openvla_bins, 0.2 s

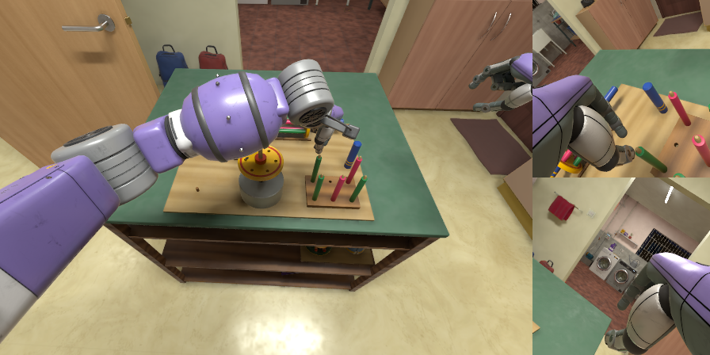R 437 -170 468, -12 4 99, -17 -99 2, 17, tips 15 24 124, 15 69 125, 6 44 74, -10 40 66. L 132 -77 534, 3 57 82, -56 69 -46, 5, tips 15 -33 124, 15 -61 126, 7 -44 74, -10 -40 66. Base. Head 3 53. Camera 549, 0 -60 -80

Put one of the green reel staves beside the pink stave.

128 128 128 128 128 128 47 128 128 128 128 128 128 128 128 128 128 128 128 129 135 136 127 123 122 12 128 128 128 128 128 128 128 128 128 128 128 128 128 128 128 128 128
